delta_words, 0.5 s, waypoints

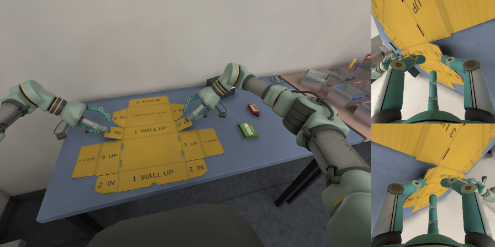R 15 460 538, -69 71 -13, -70 -70 -13, 37, tips 0 -26 146, 23 13 146, -23 13 147. L -315 460 473, 69 71 14, -69 71 -14, 37, tips 0 27 146, 23 -13 147, -23 -13 147. Base. Camera 520, 0 69 73, 100 0 0

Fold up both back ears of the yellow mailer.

R left 66 up 30 near 13 tipnear 1 tipleft 5 close 3t500503499i499500501m500500501 L right 65 up 31 away 12 tipaway 1 tipright 5 close 2t500497500i500500500m500500500 B500500500
